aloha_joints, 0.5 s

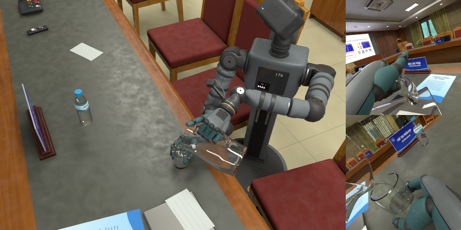R joints 17 12 -23 113 -51 -92 134, 518 -262 53, 92 -18 -34, -20 -98 -1, 35, tips 15 15 124, 26 64 125, 11 66 126, -10 43 56, -22 42 51. L joints 101 -1 -85 82 26 -68 101, 563 -183 241, 55 -42 -72, -81 -5 -59, 0, tips 64 -96 80, 22 -39 59, 5 -42 53, -12 -43 55, -29 -45 61. Torso joints 554. Camera 1260 13 1101, -65 -26 -72, -36 93 -1
[1.762, -0.020, -1.488, 1.436, 0.456, -1.190, 1.756, 0.00, 0.064, -0.096, 0.080, 0.022, -0.039, 0.059, 0.005, -0.042, 0.053, -0.012, -0.043, 0.055, -0.029, -0.045, 0.061, 0.298, 0.209, -0.410, 1.977, -0.895, -1.602, 2.341, 0.37, 0.015, 0.015, 0.124, 0.026, 0.064, 0.125, 0.011, 0.066, 0.126, -0.010, 0.043, 0.056, -0.022, 0.042, 0.051, 0.554]

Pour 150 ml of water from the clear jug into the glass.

[1.774, -0.026, -1.482, 1.414, 0.489, -1.189, 1.716, 0.00, 0.064, -0.095, 0.080, 0.023, -0.040, 0.059, 0.005, -0.044, 0.053, -0.012, -0.045, 0.053, -0.029, -0.046, 0.060, 0.297, 0.208, -0.411, 1.977, -0.897, -1.602, 2.342, 0.21, 0.019, 0.058, 0.110, 0.021, 0.041, 0.117, 0.006, 0.043, 0.116, -0.010, 0.042, 0.056, -0.022, 0.042, 0.051, 0.554]
